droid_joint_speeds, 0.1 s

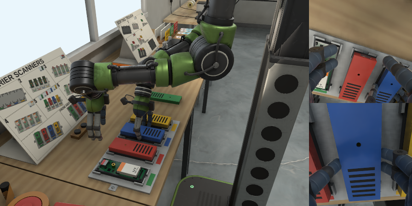R joints -53 7 68 32 -46 126, 325 167 39, 0 -1 -100, 0 -100 1, 54, tips 0 -35 145, 12 35 146, -12 35 146. L joints 21 -3 90 40 -93 82, 435 285 106, 0 0 -100, 24 -97 0, 67, tips 0 43 145, 12 -42 147, -12 -42 146. Torso joints 816. Base. Camera 39 881 623, 27 -81 -52, -95 -32 0

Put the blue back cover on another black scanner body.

[0.00, 0.00, 0.00, 0.00, 0.00, 0.00, 0.69, 0.000, 0.000, 0.000, 0.000, 0.000, 0.000, 0.000, 0.000, 0.000, 0.00, 0.00, 0.00, 0.00, 0.00, 0.00, 0.46, 0.000, 0.000, 0.000, 0.000, 0.000, 0.000, 0.000, 0.000, 0.000, 0.000, 0.000, 0.000, 0.00]
